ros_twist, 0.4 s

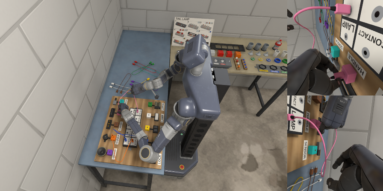R 426 -131 165, 47 -57 -68, 77 64 -1, 13, tips 15 27 124, 15 66 125, 6 43 74, -10 40 66, -21 39 60. L 533 11 61, 72 -16 -68, 21 98 0, 1, tips 15 -38 124, 16 -63 126, 7 -45 62, -10 -43 56, -22 -42 51. Base. Camera 241 777 1289, 7 -61 -79, -99 -12 0

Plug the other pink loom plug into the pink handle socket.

right_twist: {linear: {x: 0.000, y: 0.000, z: 0.000}, angular: {x: 0.00, y: 0.00, z: 0.00}}
right_gripper: {position: 0.012}
right_thumb: {thumb_x: 0.000, thumb_y: 0.000, thumb_z: 0.000}
right_index: {index_x: 0.000, index_y: 0.000, index_z: 0.000}
right_middle: {middle_x: 0.000, middle_y: 0.000, middle_z: 0.000}
right_ring: {ring_x: 0.000, ring_y: 0.000, ring_z: 0.000}
right_little: {little_x: 0.000, little_y: 0.000, little_z: 0.000}
left_twist: {linear: {x: -0.001, y: 0.000, z: 0.000}, angular: {x: 0.00, y: 0.00, z: 0.00}}
left_gripper: {position: 0.010}
left_thumb: {thumb_x: 0.000, thumb_y: 0.025, thumb_z: 0.001}
left_index: {index_x: -0.001, index_y: -0.014, index_z: -0.002}
left_middle: {middle_x: 0.000, middle_y: 0.003, middle_z: 0.012}
left_ring: {ring_x: 0.000, ring_y: 0.006, ring_z: 0.010}
left_little: {little_x: -0.001, little_y: 0.001, little_z: 0.009}
cmd_vel: {linear: {x: 0.000, y: 0.000}, angular: {z: 0.000}}
